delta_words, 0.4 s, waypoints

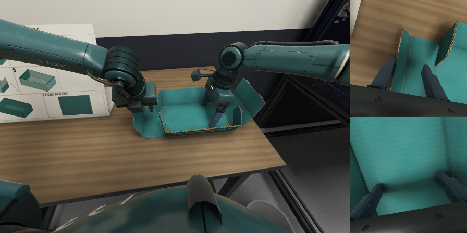R 122 361 375, -17 99 -2, -12 0 99, 100. L -110 318 349, -4 90 43, 99 -1 12, 49. Base. Head 8 46. Camera 1177, 0 71 70, 100 0 0

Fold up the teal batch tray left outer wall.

R left 2 down 10 near 1 tipaway 0 open 1 L left 1 down 2 away 1 tipaway 0 close 49 B499500500
